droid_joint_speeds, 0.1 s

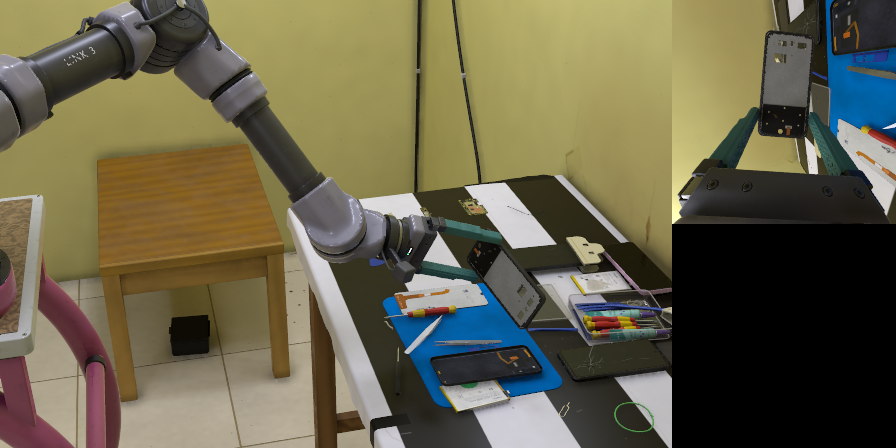R joints -49 81 -41 96 36 -50 -25, 979 76 139, 94 -2 -33, -32 26 -91, 74. Camera 484 -1167 917, 18 86 -48, 98 -22 -2

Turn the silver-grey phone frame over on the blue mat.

[0.32, -0.02, 0.45, -0.10, 0.54, -0.85, 1.15, 0.11]
